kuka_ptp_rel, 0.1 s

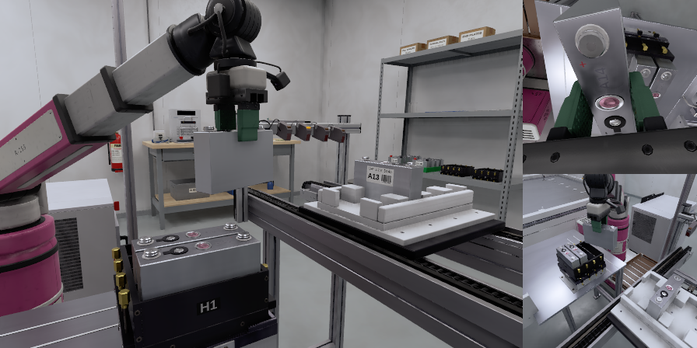R joints 52 114 117 130 0 -113 108, 384 -573 1052, 1 -1 -100, 35 -94 1, 40. Camera 169 -1057 1071, 47 87 -16, 88 -48 0

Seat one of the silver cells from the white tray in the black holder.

PTP_REL {A1 1.12, A2 0.30, A3 -6.1, A4 -6.1, A5 0.00, A6 -0.24, A7 2.89}
GRIP(29.8)
